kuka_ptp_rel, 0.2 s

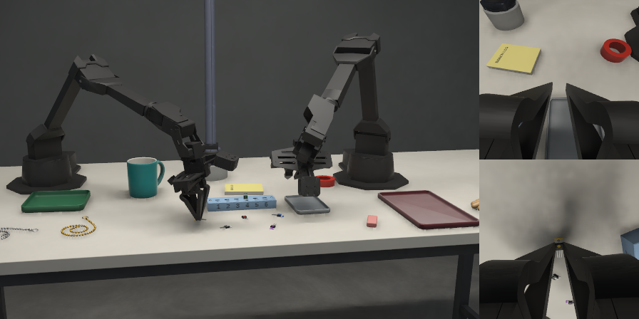R joints 51 41 67 5 63 -23, 402 -27 801, 4 16 -99, -95 31 1, 9. L joints 35 22 106 31 90 30, 242 210 844, -72 -12 -68, -12 99 -5, 17. Camera 1613 4 1227, -97 5 -24, 5 100 0

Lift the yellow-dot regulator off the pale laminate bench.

R: PTP_REL {A1 0.00, A2 -0.46, A3 -0.45, A4 0.00, A5 0.68, A6 0.01}
R: GRIP(0.0)
L: GRIP(16.9)
